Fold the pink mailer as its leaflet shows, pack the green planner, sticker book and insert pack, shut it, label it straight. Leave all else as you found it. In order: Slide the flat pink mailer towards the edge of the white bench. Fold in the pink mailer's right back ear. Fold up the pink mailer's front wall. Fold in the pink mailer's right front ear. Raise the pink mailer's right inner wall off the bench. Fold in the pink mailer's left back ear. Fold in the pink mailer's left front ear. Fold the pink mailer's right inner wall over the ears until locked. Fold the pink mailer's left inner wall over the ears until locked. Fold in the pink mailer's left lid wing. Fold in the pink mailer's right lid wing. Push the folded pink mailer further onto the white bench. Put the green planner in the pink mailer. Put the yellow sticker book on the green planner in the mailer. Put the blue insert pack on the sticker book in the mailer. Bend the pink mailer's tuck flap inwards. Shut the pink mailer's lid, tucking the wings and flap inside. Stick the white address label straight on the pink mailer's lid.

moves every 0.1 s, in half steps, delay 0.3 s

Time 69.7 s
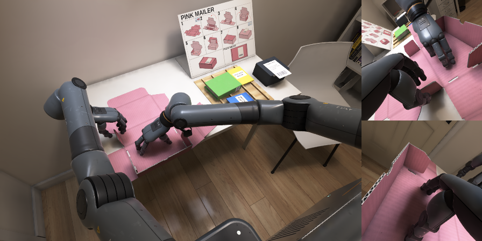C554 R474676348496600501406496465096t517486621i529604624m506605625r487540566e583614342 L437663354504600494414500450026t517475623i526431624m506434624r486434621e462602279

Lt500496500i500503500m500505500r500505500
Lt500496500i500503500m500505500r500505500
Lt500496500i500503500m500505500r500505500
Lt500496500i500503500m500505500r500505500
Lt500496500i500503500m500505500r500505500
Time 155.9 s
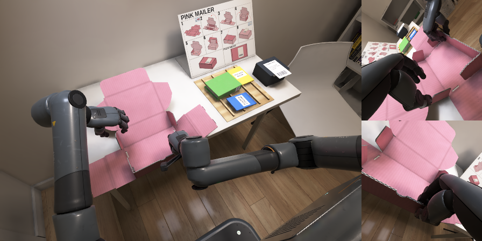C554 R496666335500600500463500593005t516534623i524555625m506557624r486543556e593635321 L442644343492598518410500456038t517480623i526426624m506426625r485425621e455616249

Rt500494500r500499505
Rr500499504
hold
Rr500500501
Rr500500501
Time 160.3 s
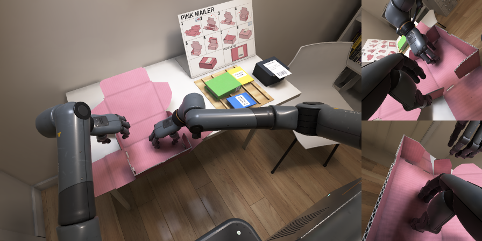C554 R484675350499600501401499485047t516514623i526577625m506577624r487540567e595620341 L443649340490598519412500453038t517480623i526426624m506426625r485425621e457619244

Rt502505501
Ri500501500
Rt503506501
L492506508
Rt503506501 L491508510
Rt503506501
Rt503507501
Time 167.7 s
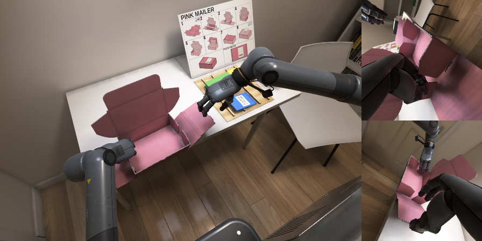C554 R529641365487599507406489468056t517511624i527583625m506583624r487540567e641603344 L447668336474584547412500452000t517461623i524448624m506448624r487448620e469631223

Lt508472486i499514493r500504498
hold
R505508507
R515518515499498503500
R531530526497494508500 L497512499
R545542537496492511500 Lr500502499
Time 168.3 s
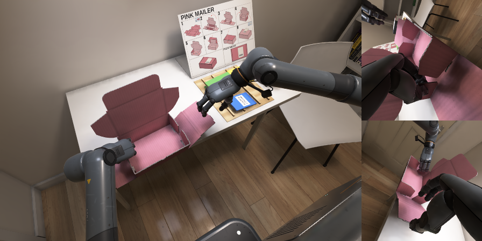C554 R528641365487599507406490468056t517511624i527583625m506583624r487540567e640603345 L447668336474584547412500452000t517461623i524448624m506448624r487448619e469631223

R551550543497490512500
R553552542498490512500
R544552535497492512500
R524552525495494513500
R505554511493496514500
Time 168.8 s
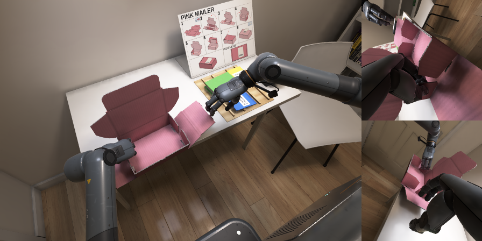C554 R538650372479598503409482463056t517511624i527583625m506583624r487540567e646605340 L447668336474584547412500452000t517461622i524447624m506448624r487448619e469631223

R494554501494498516500
R490550498496498515500e484530489
R490538498496498511500
R493524499496500506500
R496510500499500503500
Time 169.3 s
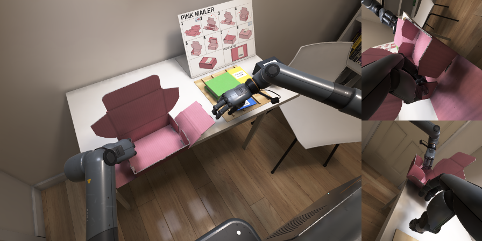C554 R543664377465594497415467459056t517511624i527583625m506583624r487540567e645613335 L447668336474584547412500452000t517461622i524447624m506448624r487448619e469631223

hold
hold
hold
hold
hold
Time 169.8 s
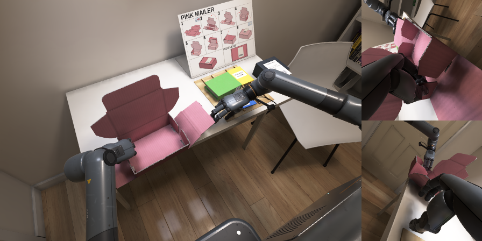C554 R541669376460592495417462459056t517511624i527583625m506583624r487540567e643616334 L447669336474584547412500452000t518461622i524447624m506448624r487448619e469631223

hold
R499500503
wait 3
R492494497497500503500
R484486494496498506500
R476476491497498508500
R468466488497500508500
R463462486497500503500
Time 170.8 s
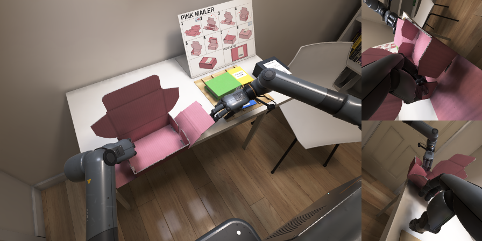C554 R541668376459591494418460460056t517511624i527583625m506583624r487540567e643616334 L447669336474584547412500452000t518461622i524447624m506448624r487448619e469631223

R461458484497500499500
R457456482499500494500
R459460481503500488500
R465466485505502487500
R474476490504502489500
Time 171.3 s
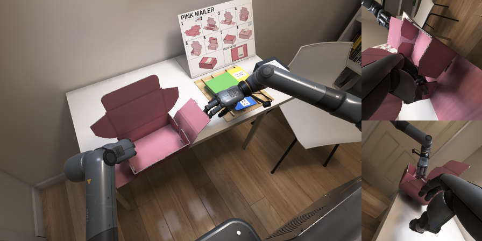C554 R532658372456589491419456460056t517511624i527583625m506583624r487540567e641616336 L447669336474584547412500452000t518461622i524447624m506448624r487448619e469631223

R485488496 Lt506473487i499515493m500511495r500501500
Rm500500501
R498500501
hold
R496500500
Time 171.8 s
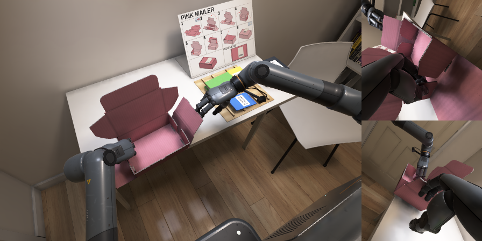C554 R525651369464593495416465460056t517511624i527583625m506583625r487540567e639612340 L447669335474584547412500452000t518461622i524447624m506448624r487448619e469631223

R488496497500500496500m500500499
R476490491501500493500
R465486485502500490500e479484522
R456482480503500488500m500501500
R454486479502502488500
R453494481500502491500
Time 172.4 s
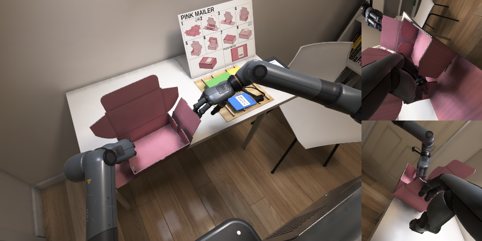C554 R522650367467594495414468460055t517511624i527583625m506582624r487540567e637611342 L447669336474584547412500452000t518461622i524447624m506448624r487448619e469631223

R463500486m500501500
R473500488499500498500
R484502494499500498500m500501500
hold
hold
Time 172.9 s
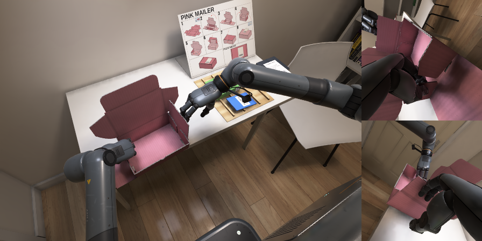C554 R512647362474597497412475460056t517511624i527583625m506583624r487540567e628609347 L447669335474584547412500452000t518461622i524447624m506448624r487448620e469631223

Rm500502501
R498502501
R489508496497500503500
R478514490495500509500
R468524486494498511500
R460530483494498511500m500500499
R457538482496498511500
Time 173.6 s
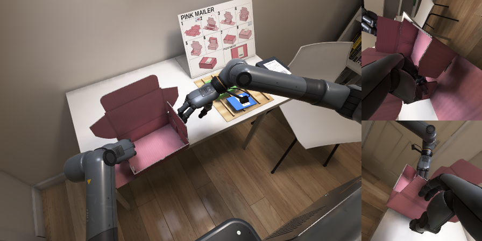C554 R510648361474596496412474460056t517511624i527583625m506584625r487540567e626610347 L447669335474584547412500452000t517461622i524447624m506448624r487448620e469631223

R458542483500496509500m500499500
R464546487509494505500i500503500m500499500
R472546490520492502500i500504500 L497510499
R480542494529496496500
R487534495533502490500
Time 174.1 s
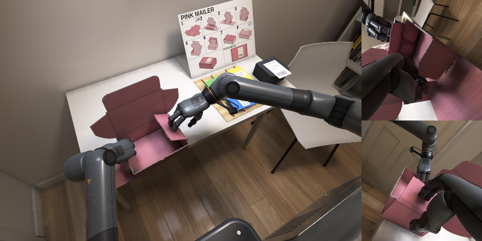C554 R500656357464593491416464459055t517511624i527580624m506584624r487540567e619617344 L447669336474584547412500452000t518461622i524447624m506449624r487449619e469631223

R492526497534506487500
R495524498534508483500i500499501
R492524497532510479500i500498501
R492528497532510477500i500496501
R496530500526510480500i499494500
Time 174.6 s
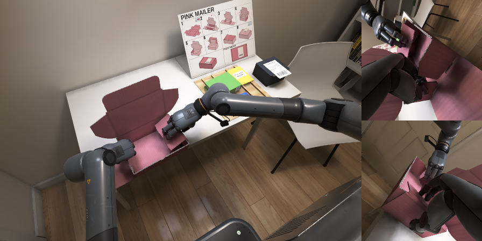C554 R495665355468594513416478450057t517511624i527586624m506583624r487540567e615619343 L447669335474584547412500452000t517461622i524447624m506448624r487449620e469631223

R500532504521508482500i499493501
R504534509513506485500i499494501 L501510502
Ri499495501
Ri500495501
hold
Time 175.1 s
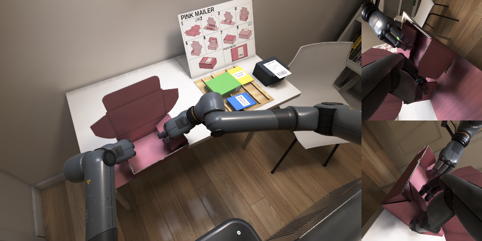C554 R493666354480591537412500453057t517510624i527585624m506583624r487540567e610621341 L446669335474584547412500452000t517461622i524447624m506448625r487448620e469631223

hold
R513534516t500502500
R517534519
R517534519
Rt500501500i499493501
Rt500499500
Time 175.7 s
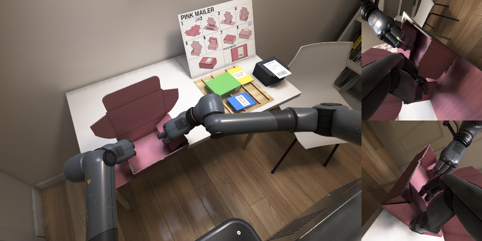C554 R493666354481590538411501454057t517510624i527585624m506583624r487540567e610621341 L447669335474584547412500452000t517461622i524447624m506448624r487448620e469631223

Ri499490501
Rt500502500i500496501m500497500
R506536515t500505500i500499500m500495500 Lt505473488m500511494r500502499
R505538515m500499500
Rt500499500
Rt500506499i500496500m500497500r500500499
R510538518i500495501r500500498 L498510501
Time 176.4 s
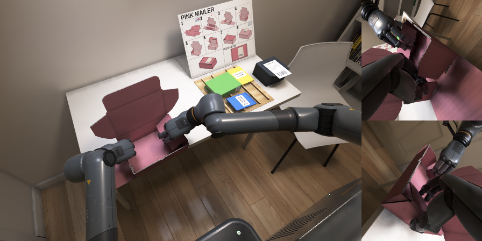C554 R493666354480590538411500454055t517512624i527586624m506582624r487540567e610621341 L447669335474584547412500452000t517461622i524447624m506448624r487448620e469631223

R512538519
Rr500500498
R512538519
R516540521
R519540522
R521540524
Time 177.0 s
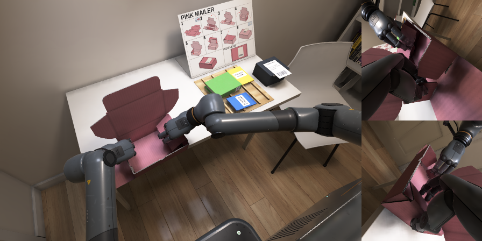C554 R493666354480590539412500453054t517514623i527587624m506582624r487540565e610621341 L447669335474584547412500452000t517461623i524447624m506448624r487449619e469631223

R521540524
R522540525502504488500 L500508504
R522540525500502491500
R520538522500500491500
R520536520501500493500
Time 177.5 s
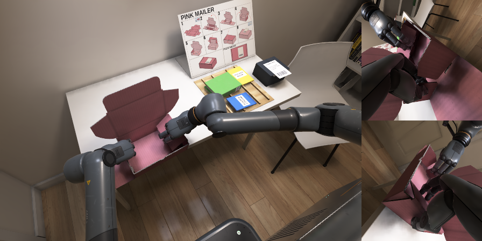C554 R494666354479590538412499453054t517516623i528590624m506585624r487540564e612621341 L447669335474584547412500452000t517461623i524447624m506448624r487448619e469631223

R520534520498500496500
R520532520497498497500
R519530518497496499500
R518526516498496501500
R520524515496496502500 L496510502
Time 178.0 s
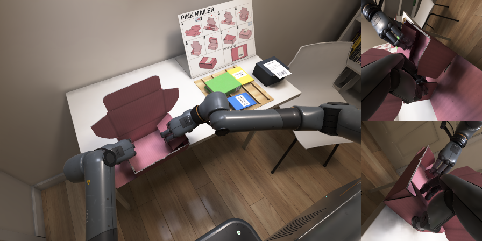C554 R495666356474590535413494451054t517518623i528592624m506587625r487540564e615621342 L447669335474584547412500452000t517461623i524447624m506448624r487448620e469631223

R517522514494494502500 Lt507473487m500512493
R513520510 L496510500
R510518509
R499502503500500500500 L499502503500500500500
hold
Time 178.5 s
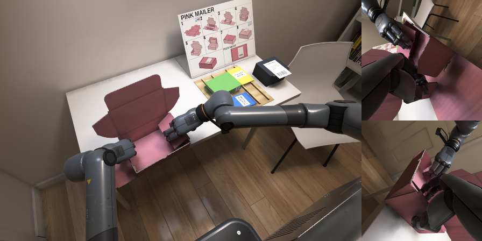C554 R496667357464589529417483447054t517518623i528592624m506586625r487540564e619619342 L447668336475584547412500453000t517461623i524448624m506448624r487447620e469631223

hold
Rt501503500i500494500m500497500
hold
hold
R512510508499498498500 L497508497497498499500
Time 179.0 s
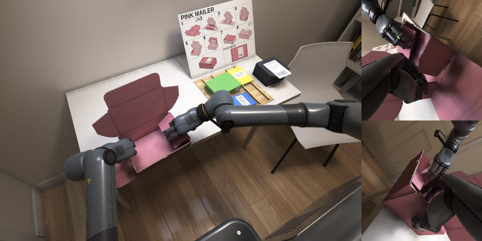C554 R496667357462588528417481447052t517517623i527589625m506582624r487540564e619619342 L447668336474584548412500453000t517461623i524448624m506448624r487447620e468631223

R520518511 L495514493
R520520511498496501500t500502500 L495514493497498499500
R517518510495494504500t500499500i499492500m500494499 L496514495
R512514508494494502500t500499500m500494499
hold
R509512507
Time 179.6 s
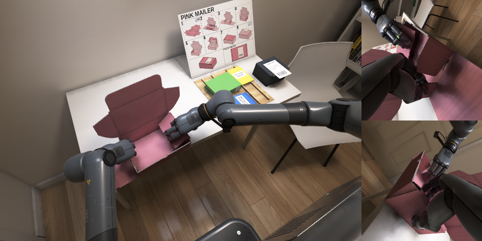C554 R497668358460588526419479446052t517519623i528591624m506585625r487540564e621618343 L447669335474584547412500453000t517461623i524448624m506447624r487446620e469631223

hold
hold
R499502503500500500500 L499502503500500500500
hold
L498504501
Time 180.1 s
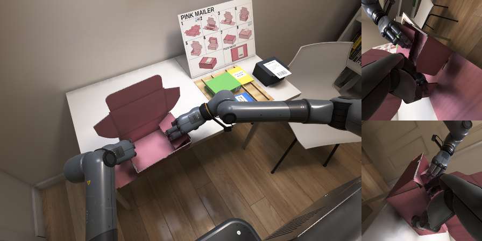C554 R497668358457587523421475444053t517519623i528591624m506585625r487540564e621617344 L447669335474584547412500453000t517461623i524448624m506447624r487446620e469631222

hold
Rm500497500
R507506506t500501500 L497506499497498499500
R512508508500500496500 L495512498497496497500
R514510507 L495514498
hold
R509512507500500496500m500495499
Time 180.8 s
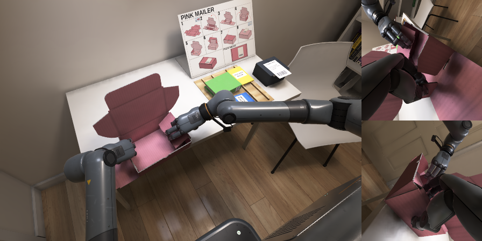C554 R497668358456587523421474444051t517518623i527588624m506582625r487540564e621617343 L447668335474584547412500453000t517461623i524448624m506447624r487447620e469631223

hold
hold
hold
R499502503500500500500 L499502503500500500500
hold
hold
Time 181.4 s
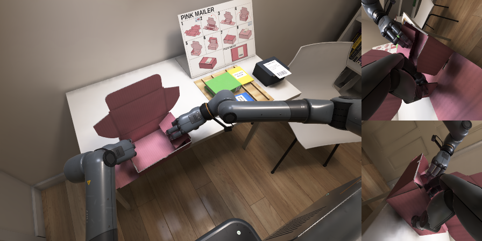C554 R498668358456587523421475444051t517518623i527589624m506584625r487540564e622617344 L447669335475584547412500453000t517461623i524448624m506447624r487446620e469631222

hold
hold
R507508506500500496500 L495510498497498499500
R512510508502502495500 L495514498497496497500
R512512508 L495514498
hold
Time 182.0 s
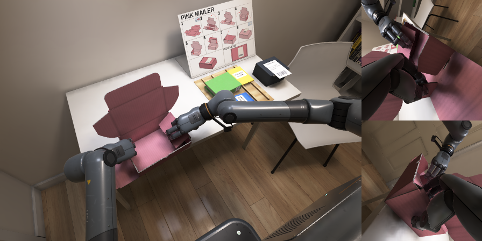C554 R497668358456587522421474444049t517518623i527587624m506581624r487540564e621617343 L447668335475584548412500453000t517461623i524448624m506447624r487447620e469631223

R507510506 Li499513494r500505498
hold
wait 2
R499502503500500500500 L499502503500500500500
hold
hold
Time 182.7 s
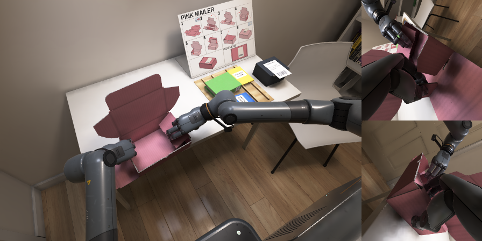C554 R498668358456587523421475445051t517518623i527589624m506583625r487540564e622617343 L447668335475585547412500452000t517461623i524448624m506447624r487446620e469631222

hold
hold
R506502504499502494500i500497500m500499500
R511500504495504489500i500499500 L497506499
R513500501493512490500t500499500i500501500m500501500 L497508499
R515502495491522493500t500498500i500501500 L497510499
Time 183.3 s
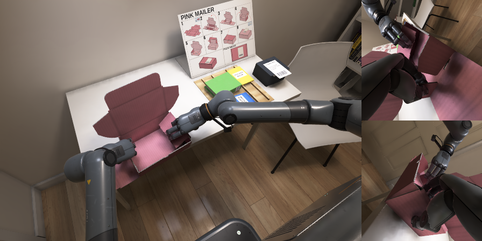C554 R497668358456587523421474445049t517518623i527587624m506581624r487540564e622617343 L447668335475584547412500453000t517461623i524448624m506447624r487447620e468631222

R514504492489526494500t500497500i500501500m500500499 L498510501
R514504492491528493500t500496500i500502500m500500499 L498512501
R514504492491528493500t500490500i501505500m500503499r500500501
R512504493491528493500t500484501i501509501m500509500r500500502 L496510500
R511504491491528493500t500480501i501515499m500514500
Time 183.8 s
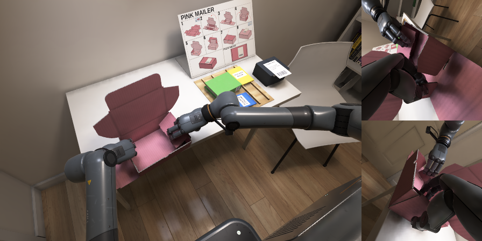C554 R500667356465591522412476460055t517516623i528590624m506587624r487540564e623620340 L448668335475584548412500453000t517461623i524448624m506448624r487447620e469631222

R510502489488528492500i501511499m500517500r500500502
R509500490488528492500t500490499i500505499m500514499
R507500491490528491500i500499500
R506498489490528491500i500497501
R505498487490528491500m500499501
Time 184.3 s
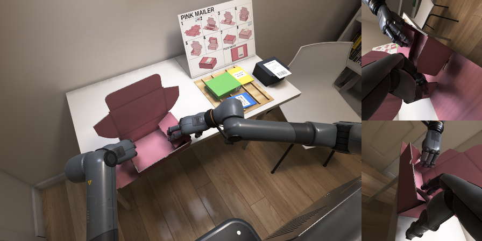C554 R503667353476595521403478486095t517494624i529606623m506606624r487540566e625629330 L448669335474584548412500453000t517461623i524448624m506448624r487447620e469631222

R505498487490526491500i500499500m500494501
R504498485490526491500i500499500m500492501
R501496487490526491500m500491501
R499496487489526490500m500491501
R497498488486526489500i500504499m500490502
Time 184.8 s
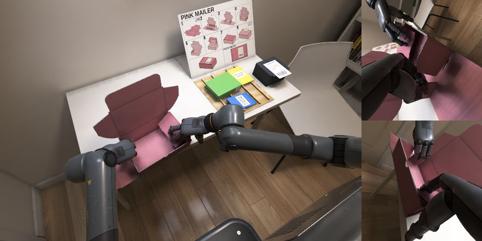C554 R505666349487598516402485513096t517491623i529602625m506610624r487540567e622636322 L448669335474584548412500453000t517461623i524448624m506448624r487447620e469631222

R497498488487526490500m500489502
R495500489490526491500m500488502 Lm500512494r500505497
R494502492490526491500m500487502
R492502492491526493500m500486502
R493504494491526493500m500486501
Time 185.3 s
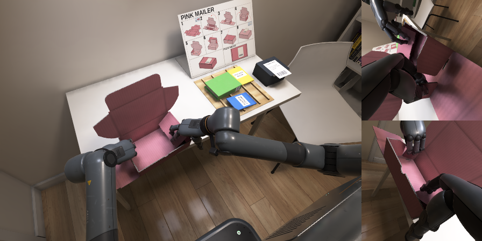C554 R504664344497600508407494537096t517491623i529602625m506608624r487540567e614639316 L448669335474584548412500453000t517461623i524448624m506448624r487447620e469631222

R493504494491528493500m500486501 Lr500504498
R493504494491526493500m500486501e472500497
R499508498493516494500m500487501e485498505
Rm500487501
Rm500488502
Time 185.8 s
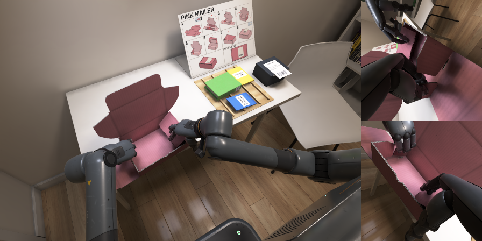C554 R502662342501600501419500558096t517491623i529603625m506604624r487540567e606641312 L447669335475584548412500453000t517461623i524448624m506448624r487447619e469631222

hold
R503510503498502496500
R505512502504502505500m500488502
R505514502509502511500
R505512502508502508500m500489501
hold
Rm500492500
